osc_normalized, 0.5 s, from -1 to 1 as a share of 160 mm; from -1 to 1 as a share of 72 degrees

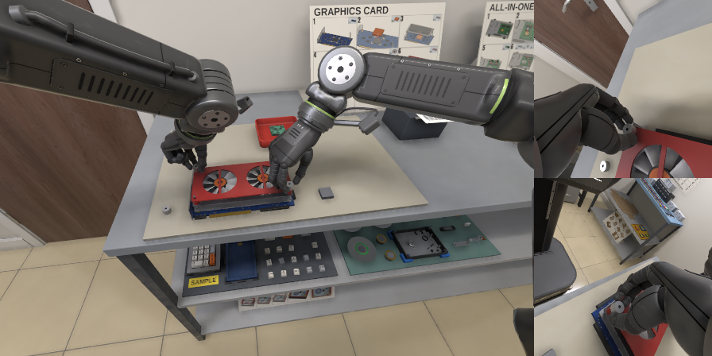R 433 -99 66, 1 -2 -100, -42 91 -2, 14, tips 13 26 104, 20 53 105, 5 53 105, -9 34 56, -18 33 50. L 509 83 66, -1 -1 -100, -67 -74 2, 12, tips 12 -27 105, 20 -51 106, 5 -52 105, -8 -34 56, -18 -32 50. Base. Camera 135 -13 386, 70 -10 -71, -14 -99 0

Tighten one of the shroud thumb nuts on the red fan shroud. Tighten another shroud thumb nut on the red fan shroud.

[0.000, 0.000, 0.001, 0.004, 0.000, -0.004, 0.72, -0.002, -0.011, 0.001, 0.001, -0.049, 0.001, 0.000, -0.006, 0.002, 0.000, 0.000, 0.000, 0.000, 0.000, 0.000, 0.004, -0.001, 0.000, 0.000, -0.001, 0.001, 1.00, 0.009, -0.075, -0.026, -0.008, 0.038, -0.014, -0.005, 0.032, -0.014, 0.000, 0.000, -0.019, -0.001, 0.000, -0.014, 0.000, 0.000, 0.000]
